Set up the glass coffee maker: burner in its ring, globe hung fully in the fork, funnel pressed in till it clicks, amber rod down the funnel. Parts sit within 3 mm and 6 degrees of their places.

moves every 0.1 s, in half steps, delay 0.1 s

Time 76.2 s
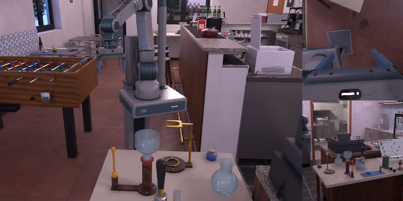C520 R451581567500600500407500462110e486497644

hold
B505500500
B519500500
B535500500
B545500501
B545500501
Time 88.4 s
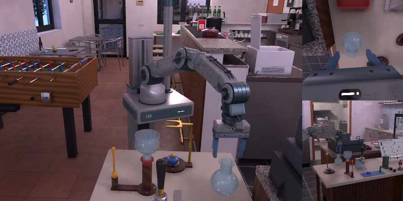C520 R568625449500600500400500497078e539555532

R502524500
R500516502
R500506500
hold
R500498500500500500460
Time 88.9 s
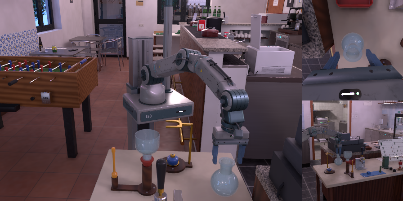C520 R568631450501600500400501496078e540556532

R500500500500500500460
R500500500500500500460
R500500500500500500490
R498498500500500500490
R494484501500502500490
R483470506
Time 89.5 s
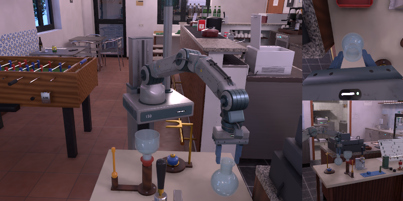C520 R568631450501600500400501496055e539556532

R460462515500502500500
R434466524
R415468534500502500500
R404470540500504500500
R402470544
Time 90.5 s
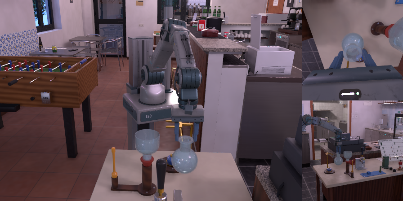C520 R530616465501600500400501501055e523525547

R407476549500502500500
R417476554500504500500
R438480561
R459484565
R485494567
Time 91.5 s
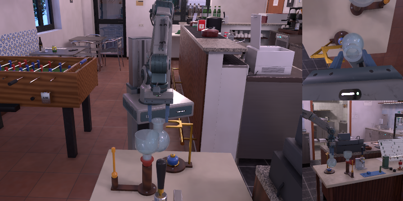C520 R509611492501600499400501503055e512507568

hold
hold
R516500498
R533500498
R543500497
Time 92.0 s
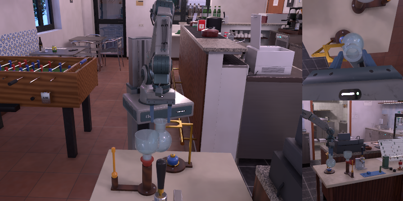C520 R511612493501600500400501503055e512507569

R543498497
R541498497
R540500499
R533500498
R522502499
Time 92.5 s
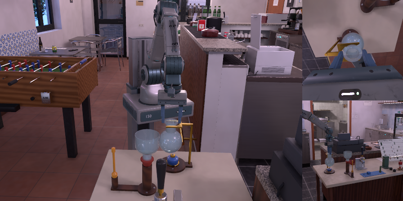C520 R522612493501600500400501503055e516508568

R510504499
R506506499
R502504500
hold
hold
R500504500502500500523
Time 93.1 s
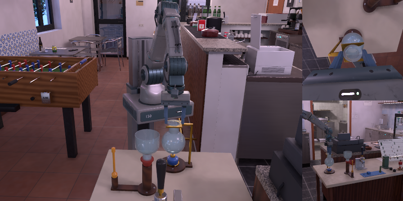C520 R524613493501600500400501503055e517508568

hold
hold
hold
R500492498
R497474496
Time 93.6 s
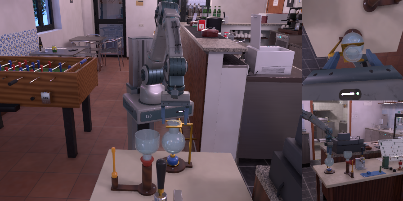C520 R524613493501600500400501503078e517508567

R486464482500502502532
R471464462
R455472440
R443472422502502502500
R434472413
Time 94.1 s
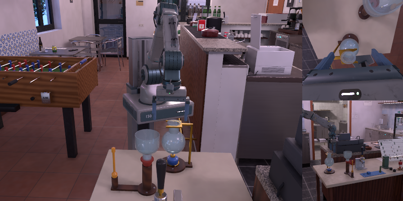C520 R518605483500600501400500504110e516510565

R433474409500502502500
R435482407
R439494408
R450504417498500498500
R466510437
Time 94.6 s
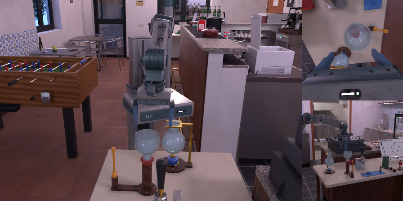C520 R501601460499600501400499506110e511522547

R481508461
hold
R499502496
hold
hold
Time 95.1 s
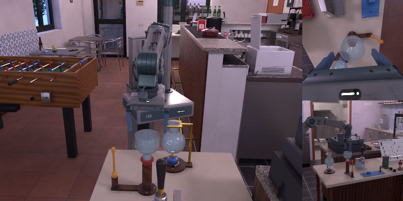C520 R498602453500600500400500506110e507530539

R500512500
R500526500498500498500
R500538500
R498538500
R500536500
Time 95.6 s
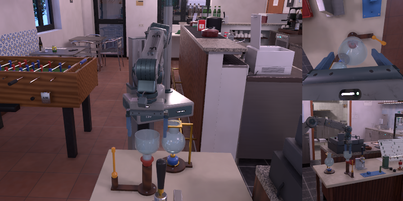C520 R498608453501600500400501506110e507530539

R500528500e509508493
R500518500
hold
hold
R500498500500500500460
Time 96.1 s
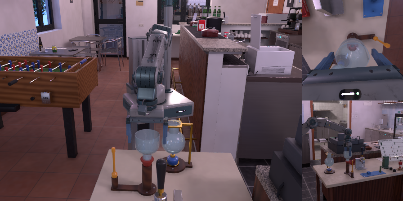C520 R498613452501600500400501506110e508532537

R502498500500500500460
R500500500500500500460
R500500500500500500490
R500496500500500500490
R500476500500500500490
R500450500
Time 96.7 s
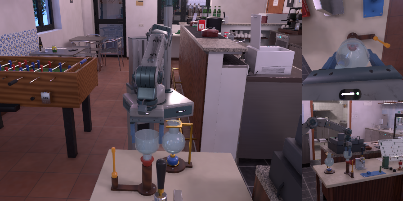C520 R498613452501600500400501506083e508532537

R500418500
R500398500
R500388500
R499394504
R505414511
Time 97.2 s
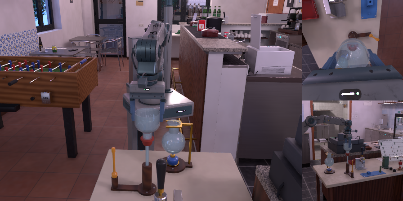C520 R498590452501600500400501505083e507529540

R514434520
R529444544
R542446564
R552442579
R556440582
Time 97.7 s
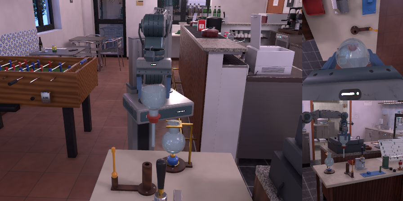C520 R504573463501600499400501505083e509520549

R556442584
R556446586
R554460583
R552476579
R544494564
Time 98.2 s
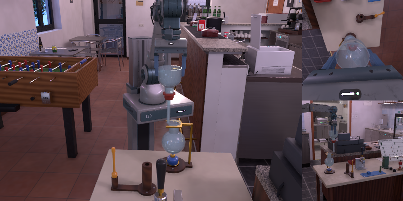C520 R519560484501600499400501505083e513506571

R532506546
R517508522
hold
hold
hold
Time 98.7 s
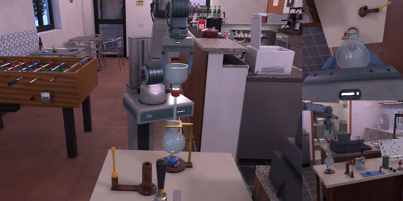C520 R525561493501600500400501505083e512502580

R500520500
R500542500
R500564500
R498574500
R498582500
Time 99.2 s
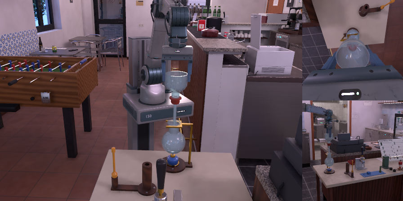C520 R525571492501600500400501505083e513502580

R500580500
R500566500
R500550502
R500534502
R500526500
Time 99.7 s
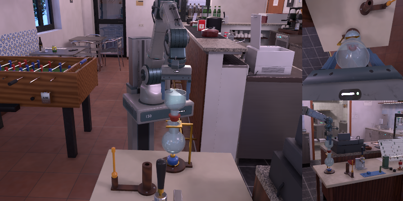C520 R524588493501600500400501506083e514503577

R500522500
R500522500
R500522500
R500522500
R500520500
